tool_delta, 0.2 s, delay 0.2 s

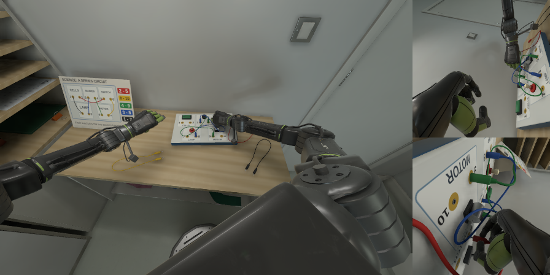R 78 585 642, 5 54 84, -100 -4 9, 1, tips 17 35 106, 18 56 108, 6 45 65, -10 42 58, -22 41 53. L -221 452 476, 22 55 80, -81 57 -17, 10, tips 18 -29 106, 18 -65 107, 7 -43 74, -10 -40 67, -21 -39 60. Base. Head -29 50. Camera 641, 0 77 64, 100 0 0

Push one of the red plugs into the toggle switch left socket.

R507499503t502512493i503487493m500500498r500501498l500500498 L500500500500500500501t500501500i500500500m500500500l500500500 E500500
